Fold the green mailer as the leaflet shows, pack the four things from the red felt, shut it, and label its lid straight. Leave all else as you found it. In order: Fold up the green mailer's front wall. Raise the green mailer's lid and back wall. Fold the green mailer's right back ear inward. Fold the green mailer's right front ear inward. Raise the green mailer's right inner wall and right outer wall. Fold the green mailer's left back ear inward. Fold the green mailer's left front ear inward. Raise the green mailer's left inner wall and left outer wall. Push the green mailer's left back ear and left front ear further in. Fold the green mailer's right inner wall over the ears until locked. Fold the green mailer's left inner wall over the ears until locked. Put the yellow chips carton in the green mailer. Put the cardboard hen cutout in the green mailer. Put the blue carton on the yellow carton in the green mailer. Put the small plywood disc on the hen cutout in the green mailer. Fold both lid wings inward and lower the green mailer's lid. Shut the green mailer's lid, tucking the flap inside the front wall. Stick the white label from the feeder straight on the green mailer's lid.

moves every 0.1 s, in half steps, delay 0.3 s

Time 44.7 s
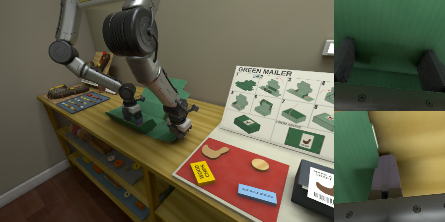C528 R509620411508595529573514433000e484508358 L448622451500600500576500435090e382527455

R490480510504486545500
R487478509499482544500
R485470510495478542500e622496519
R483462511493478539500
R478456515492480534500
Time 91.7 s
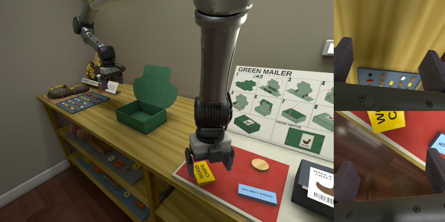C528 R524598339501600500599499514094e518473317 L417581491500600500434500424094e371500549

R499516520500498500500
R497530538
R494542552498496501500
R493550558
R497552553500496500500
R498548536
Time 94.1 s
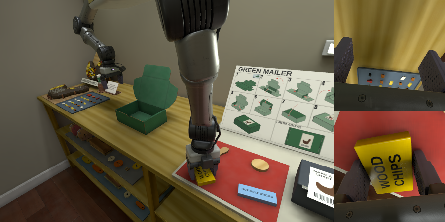C528 R523619354500600500598500518063e511497327 L417581491500600500434500424094e371500549

hold
R500500500500500500497
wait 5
R500488500
R498474501
R495454511
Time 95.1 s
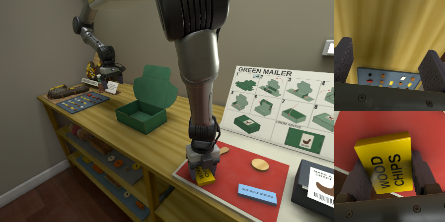C528 R523619354500600500598500518055e511497327 L417581491500600500434500424094e371500549

R487440528
R477434555500504500500
R465440580500512500500
R456456602500524500500
R449472614500536500500
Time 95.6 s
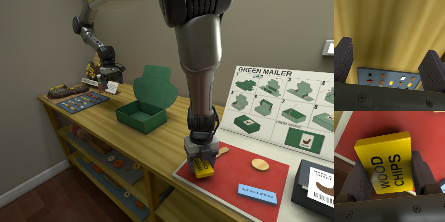C528 R521611357500600500598500518055e511490323 L418581491500600500434500424094e371499549

R446484624501544502500
R443490626501550502500e392576554
R447492628502552499500
R444492628502552499500
R446492626500552500500
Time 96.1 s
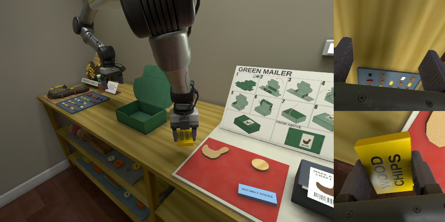C528 R509600383500600500600500493055e497497326 L417581491500600500434500424094e371500549

R443492623500548500500
R438494619500542500500
R432496614500534500500
R424498605500520500500
R415498596500510500500
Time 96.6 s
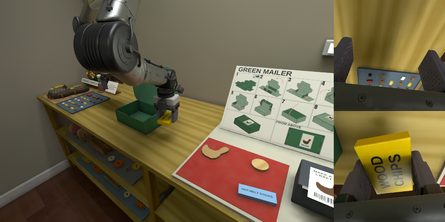C528 R492597419500600500584500445055e462517353 L417581491500600500434500424094e371499549

R412498591
R411500590
R411502590
R415504585
R425512575
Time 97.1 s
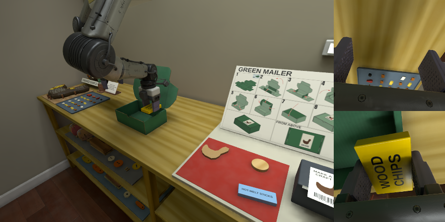C528 R471597445500600500575500434055e445520375 L417581491500600500434500424094e371499549

R441524559e504514548
R463544535e532530529
R481562515e535530522
R493572504e530524526
R498572501e528520527
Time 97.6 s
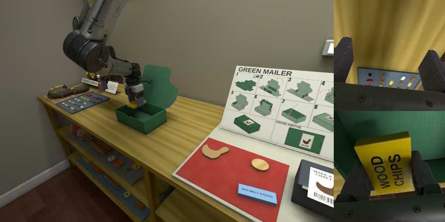C528 R451601464500600500575500434055e442522391 L417581491500600500434500424094e371500549

R500564500e527518523
R501550497500500500514e530518516
R502532499e523514509
R502518499
hold
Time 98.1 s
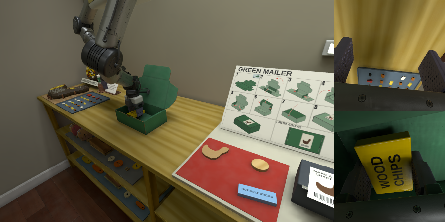C528 R450619465500600500575500434055e449528397 L417581491500600500434500424094e371500549

hold
R500500500
hold
hold
hold
R500484500
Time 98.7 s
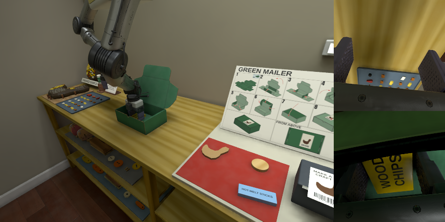C528 R450622465500600500575500434069e451529398 L417581491500600500434500424094e371500549

R500466500
R499440498
R502420499
R511412488
R524416474500500500503
R542436452500502500500
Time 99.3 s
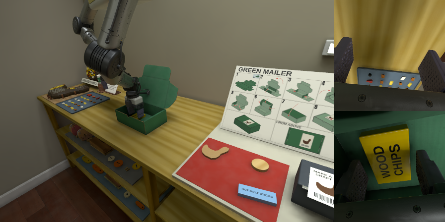C528 R450613465500600500575500434069e446525393 L417581491500600500434500424094e371500549

R558458432499504498506e515490427
R573478412499506498500
R580492400500510500504
R582500396500512500500
R583504395499512498503
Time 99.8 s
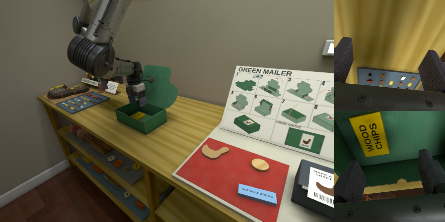C528 R460596454500600500574500433075e447521376 L417581491500600500434500424094e371500549

R584506392499514498500
R584506392500514500503
R582504393500514500500
R583504395500514500504e558468425
R582506393500514500500e560464428
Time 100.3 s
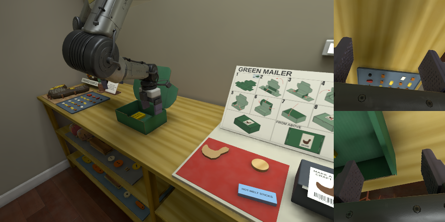C528 R482596427500600500566500425085e458516354 L417581491500600500434500424094e371500549

R582506393499514498503e559462433
R581504394499514498500e558460439
R579504396500512500500e557458445
R578504398500512500500
R572504407500512500500
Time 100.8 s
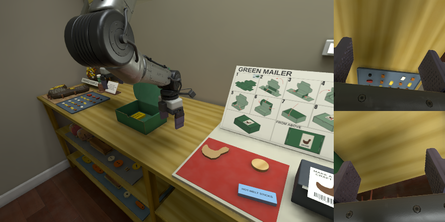C528 R504597399500600500556500417092e474506336 L417581491500600500434500424094e371500549

R554504430500510500500
R535502455
R515500480
R505500494
hold
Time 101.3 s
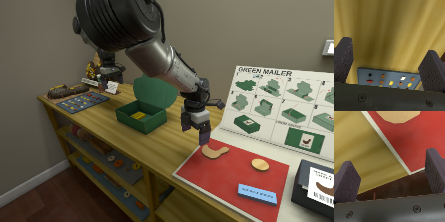C528 R521598378500600501548501412092e484499327 L418581491500600500434500424094e371499549

hold
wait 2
R508504502500502500460
R522512504500502500460
R540522509500502500460
R556528511
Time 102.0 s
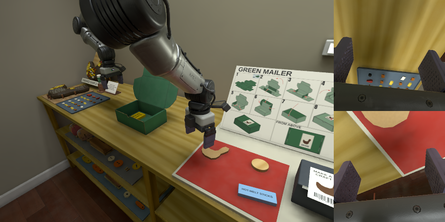C528 R523598375500600500547500412092e486497326 L417581491500600500434500424094e371500549

R567534513
R572538514498502501500
R565540514
R554540512499502498460
R533538506499500498463
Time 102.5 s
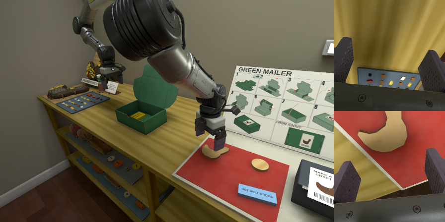C528 R536605378500600500546500411092e496507333 L418581491500600500434500424094e371500549

R517538503500500500466
R506534501
R500528500
R498520501
R502512499
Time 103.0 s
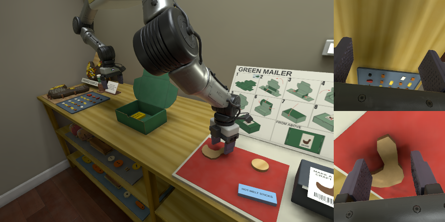C528 R547616380500600500545500411047e501515341 L417581491500600500434500424094e371500549

hold
hold
hold
R500500500500500500497
R500500500500500500496
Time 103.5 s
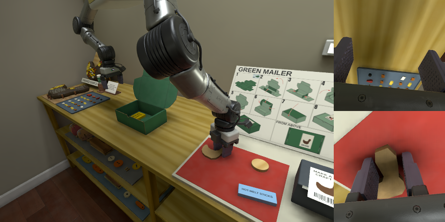C528 R547619380500600500545500411036e502516343 L417581491500600500434500424094e371500549

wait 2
R500500500500500500497
hold
R500500500500500500497
hold
R500500500500500500497
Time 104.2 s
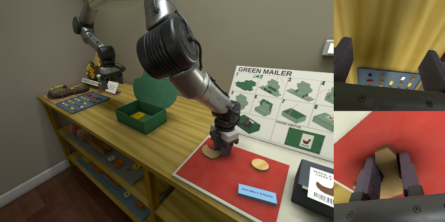C528 R547619380500600500545500411029e501516343 L417581491500600500434500424094e371500549

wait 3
R500488500
R497472502
R488450511
R475434524
R451432545500496500500
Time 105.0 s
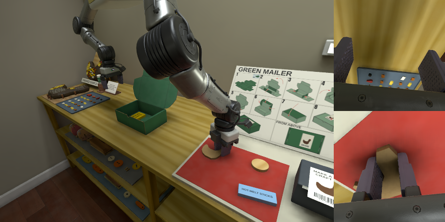C528 R547619380500600500545500411025e501516342 L417581491500600500434500424094e371500549

R431440566500492500500
R412458584500488500500
R403476592500482500500
R397486597501476502500
R396490600501474502500
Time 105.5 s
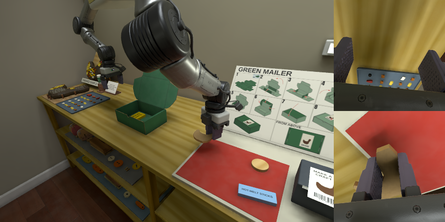C528 R535602391500600499549499413025e493511337 L417581491500600500434500424094e371500549

R396492600500476500500
R394492601500476500500
R396492600500476500500
R400492599500480500500
R405496598501486502500
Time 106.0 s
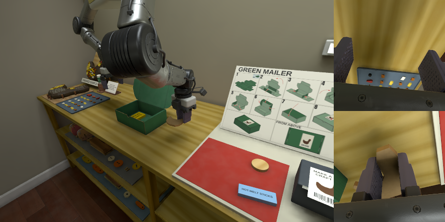C528 R507598416500600499566499425025e478519348 L417581491500600500434500424094e371500549

R408500596501492502500
R418508589
R430518574
R451536553
R471554529
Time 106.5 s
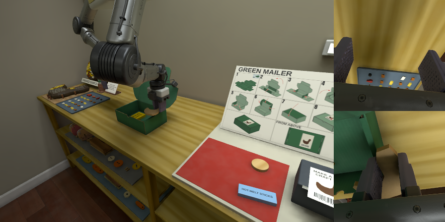C528 R481597441500600500575500434025e464526367 L417581491500600500434500424094e371500549

R489570512
R495576503
R500568500
R501558497500500500514e521512520
R500538500
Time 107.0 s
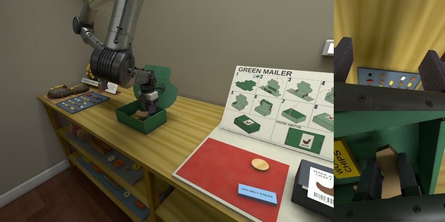C528 R472611451500600500575500434025e462530379 L417581491500600500434500424094e371500549

R500522500
hold
hold
R500500500
hold
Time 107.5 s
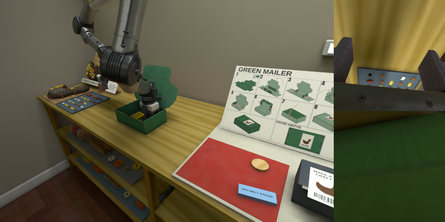C528 R472622451500600500575500434039e465532383 L417581491500600500434500424094e371499549

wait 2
R500484500
R500466500
R500440500
R503418498
R511410488
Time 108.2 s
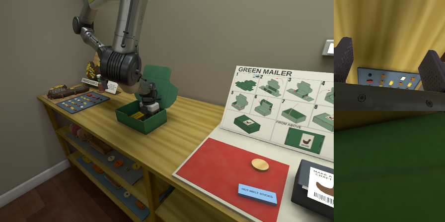C528 R472621451500600500575500434039e464532382 L417581491500600500434500424094e371499549

R523418473500500500506
R540436451500504500500
R554456427500510500512
R564478406499520498500e525472420
R566492395499530498507
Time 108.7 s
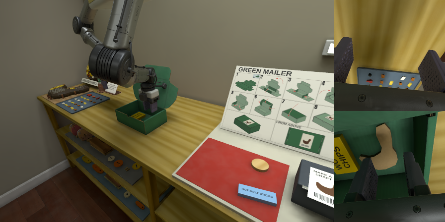C528 R475599448500600500575500434039e462526369 L417581491500600500434500424094e371499549

R566500387500538500500
R566502383500540500507
R567504382500540500500
R567504382500542500506
R567504382500542500500
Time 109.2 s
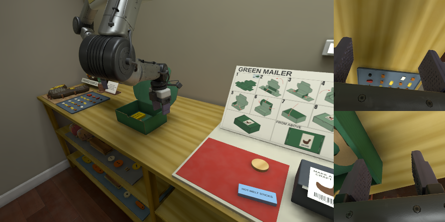C528 R492595422500600500557500418063e467516349 L417581491500600500434500424094e371500549

R566504383499540498507
R566504383499540498500
R566504383500542500506
R567504382498542501500
R566504383498540501507e532464466
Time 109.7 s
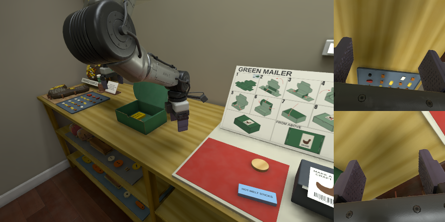C528 R510596391500600500523500403078e472504334 L417581491500600500434500424094e371500549

R564504384499540498500e533468470
R566504383499540498503e532474476
R563504390500538500500
R557502399500534500500
R542502423500526500500
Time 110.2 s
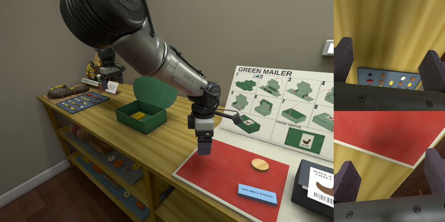C528 R528597360500600500485500401094e481495326 L417581491500600500434500424094e371500549

R527502450499518498500
R513502477
hold
R502500499498500501500
hold
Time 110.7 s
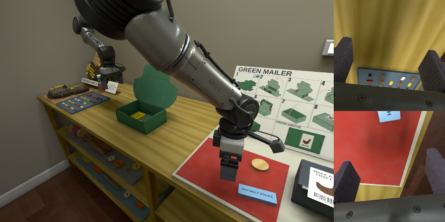C528 R540598341500600500462500408094e486493324 L418581491500600500434500424094e371499549

R500500500500500500500
R500502500500500500460
R509508496500500500460
R520514491500500500460
R540526480500500500462
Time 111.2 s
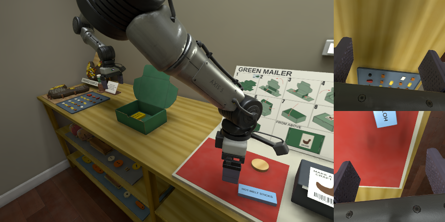C528 R541598340500600500461500408094e486493324 L417581491500600500434500424094e371500549

R554538473
R563546472500498500500
R559548472
R541548479
R524546489500500500494
